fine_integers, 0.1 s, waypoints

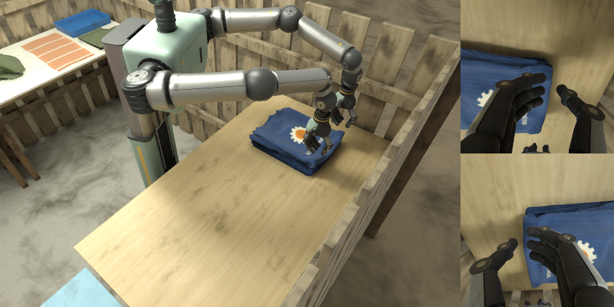R 604 49 135, -1 0 -100, -93 37 0, 15, tips 0 -43 145, 23 -7 140, 0 -10 138, -23 -8 139. L 683 242 137, 1 0 -100, 93 -37 1, 20, tips 0 43 145, 23 4 139, 0 5 139, -23 5 140. Base. Camera 581 -916 1056, -23 65 -72, 95 31 -2
60420,4896,13482,17545,-26007,-47,1542,0,-4264,14509,2303,-706,13962,0,-952,13802,-2303,-824,13864,68321,24180,13722,26003,17560,97,1979,0,4255,14518,2303,402,13941,0,506,13891,-2303,456,13958,0,0,0

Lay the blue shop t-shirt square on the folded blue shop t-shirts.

60117,4959,13798,17449,-26041,24,2172,0,-2864,14509,2303,1944,14562,0,1598,14502,-2303,1826,14564,68093,24261,14067,26095,17436,108,2956,0,3005,14518,2303,-2247,14591,0,-2244,14591,-2303,-2194,14608,-33,12,5
